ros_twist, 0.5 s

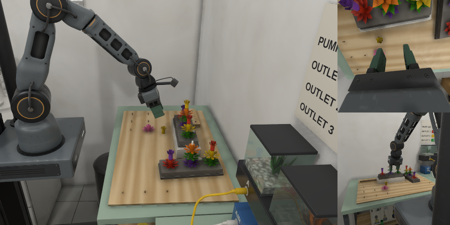R 486 74 147, 37 -2 -93, -4 -100 0, 44. Base. Camera 386 -848 613, 14 88 -45, 99 -14 3

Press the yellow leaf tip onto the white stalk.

twist: {linear: {x: 0.027, y: 0.098, z: -0.130}, angular: {x: 0.00, y: -0.03, z: 0.22}}
gripper: {position: 0.044}
cmd_vel: {linear: {x: 0.000, y: 0.000}, angular: {z: 0.000}}
